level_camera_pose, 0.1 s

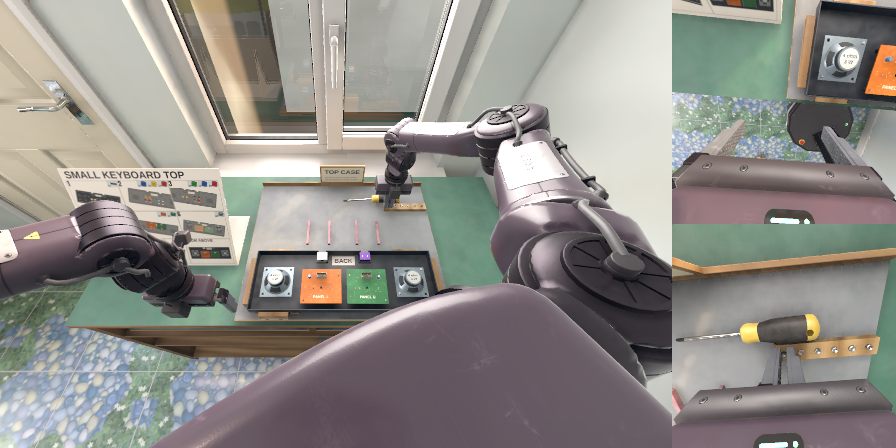R 183 690 564, 0 100 0, 100 0 0, 8. L -282 554 167, 0 100 0, 100 0 0, 110. Base. Head -30 55. Camera 727, 0 82 57, 100 0 0
R546672391500600500600500500008 L429638292500600500600500500110 B500500500 E500500

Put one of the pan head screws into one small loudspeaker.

R546673391500600500600500500000
